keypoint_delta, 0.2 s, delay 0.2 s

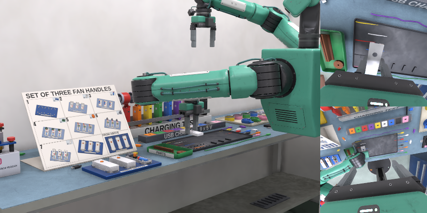R 188 19 1947, 0 100 0, 73 0 68, 110. L 135 385 1860, 0 100 0, 73 0 68, 37. Base. Camera 1255, 0 15 99, 100 0 0

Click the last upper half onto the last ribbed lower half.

R500500499499501501499500501 L435501416472500474526499524 B500500500
